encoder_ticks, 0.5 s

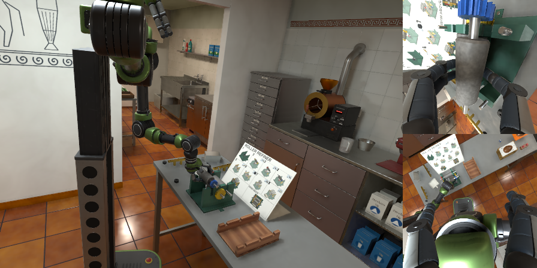R joints 90 102 135 -21 81 -12, 181 -247 1694, 43 0 -90, -2 -100 -1, 126, tips 0 -75 146, 12 74 147, -12 74 147. L joints -45 -4 103 -5 -97 64, 440 5 998, 67 25 -70, -66 -24 -71, 41, tips 0 29 144, 12 -30 146, -12 -30 146. Torso joints 823. Base. Camera 163 -1134 1666, 18 92 -34, 98 -16 10
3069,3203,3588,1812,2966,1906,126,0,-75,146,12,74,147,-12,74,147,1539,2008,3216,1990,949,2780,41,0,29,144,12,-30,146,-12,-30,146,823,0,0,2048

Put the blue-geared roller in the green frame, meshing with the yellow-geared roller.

3072,3203,3588,1814,2965,1905,126,0,-75,146,12,74,147,-12,74,147,1534,2014,3125,1984,1029,2799,27,0,-3,131,12,-1,136,-12,-1,137,823,0,0,2048
